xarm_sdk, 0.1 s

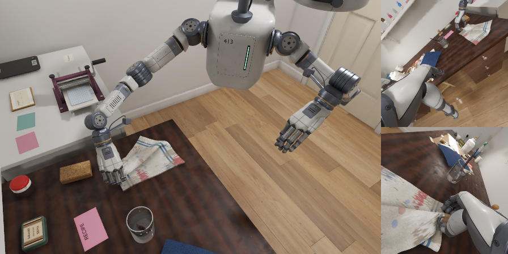R 558 -333 33, 1 1 -100, 74 67 1, 31, tips 15 24 124, 21 70 125, 4 70 125, -12 69 122, -28 71 109. L 398 240 236, 0 1 -100, -69 72 1, 96, tips 15 12 123, 21 -106 124, 4 -106 125, -13 -107 122, -28 -104 102. Camera 1009 53 826, -69 -17 -71, -25 97 1
right.set_servo_cartesian([557.9, -333.0, 33.0, 179.4, -0.1, 132.3])
right.set_gripper_position(276)
right.move_thumb(15.0, 23.7, 124.2)
right.move_index(20.8, 69.9, 124.9)
right.move_middle(4.0, 69.8, 125.1)
right.move_ring(-12.4, 69.1, 121.7)
right.move_little(-28.0, 71.5, 109.4)
left.set_servo_cartesian([397.9, 239.7, 235.7, 179.6, 0.2, -136.1])
left.set_gripper_position(850)
left.move_thumb(15.1, 12.0, 123.1)
left.move_index(21.1, -105.7, 124.2)
left.move_middle(4.0, -106.2, 125.3)
left.move_ring(-12.5, -106.9, 121.5)
left.move_little(-28.1, -104.4, 102.2)

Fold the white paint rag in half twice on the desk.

right.set_servo_cartesian([554.8, -332.6, 44.0, 179.4, -0.1, 132.8])
right.set_gripper_position(269)
right.move_thumb(15.0, 23.6, 123.9)
right.move_index(20.8, 69.4, 125.0)
right.move_middle(3.8, 69.9, 125.0)
right.move_ring(-12.4, 69.6, 121.8)
right.move_little(-27.9, 71.9, 109.4)
